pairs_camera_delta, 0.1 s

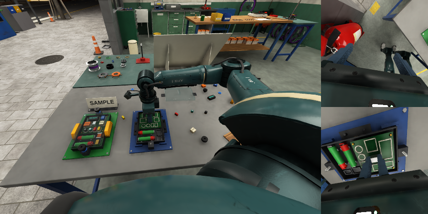R -51 54 575, 0 72 69, -10 -69 72, 17. L -568 185 155, 0 72 69, 80 -42 43, 110. Base. Head -37 44. Camera 478, 0 -72 -69

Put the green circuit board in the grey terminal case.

R: position x=+0 y=+2 z=+2 rotation rx=+0.1 ry=+0.0 rz=-0.1 grip=+15 | L: position x=+0 y=+0 z=+0 | base forward=+0 left=+0 turn_left=+0.0
